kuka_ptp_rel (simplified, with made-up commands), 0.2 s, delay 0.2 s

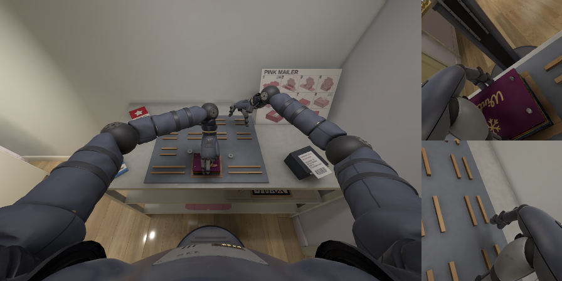R joints 64 31 -65 66 76 -54 -18, 680 -151 90, 1 1 -100, 71 70 2, 96, tips 15 -9 124, 24 102 126, 6 102 125, -10 40 66, -21 39 59. L joints 70 10 -87 70 104 -101 -118, 439 20 59, -1 0 -100, 100 0 -1, 87, tips 15 4 124, 24 -98 125, 6 -98 125, -10 -42 57, -22 -42 52. Torso joints 711. Base. Head 0 52. Camera 125 0 616, 61 0 -79, 0 -100 0

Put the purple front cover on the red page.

L: GRIP(96.0)
L: SET_thumb({thumb_x 0.8, thumb_y 3.4, thumb_z -0.1})
L: SET_index({index_x 0.1, index_y -3.4, index_z 0.1})
L: SET_middle({middle_x 0.0, middle_y -3.2, middle_z 0.0})
